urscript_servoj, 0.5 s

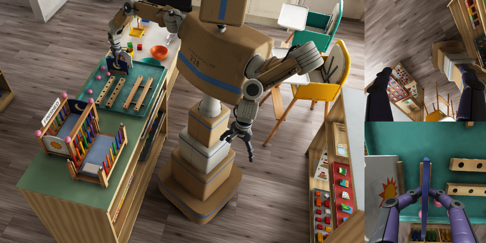R joints 71 87 -144 61 -19 26 54, 97 -717 82, 0 0 -100, 87 50 0, 3, tips 0 -11 144, 0 9 145. L joints -18 147 15 119 -48 37 -118, 324 373 416, 0 0 -100, 0 -100 0, 126, tips 0 75 146, 0 -74 147. Torso joints 657. Base. Camera 1037 700 1439, -49 -43 -76, -69 72 4
servoj([1.2346, 1.5124, -2.5062, 1.0680, -0.3296, 0.4594, 0.9461]) # right
rq_move(249) # right
set_thumb([0.000, -0.011, 0.144]) # right
set_index([0.000, 0.009, 0.145]) # right
servoj([-0.3166, 2.5582, 0.2612, 2.0845, -0.8299, 0.6539, -2.0598]) # left
rq_move(0) # left
set_thumb([0.000, 0.075, 0.146]) # left
set_index([0.000, -0.074, 0.147]) # left
set_torso([0.657])
set_base([0.000, 0.000, 0.0000])

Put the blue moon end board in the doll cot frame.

servoj([1.3568, 1.6021, -2.4179, 1.1106, -0.5538, 0.4054, 0.7814]) # right
rq_move(255) # right
set_thumb([0.000, 0.008, 0.135]) # right
set_index([0.000, -0.018, 0.130]) # right
servoj([-0.3157, 2.5576, 0.2606, 2.0854, -0.8301, 0.6536, -2.0603]) # left
set_base([0.000, 0.000, -0.0001])
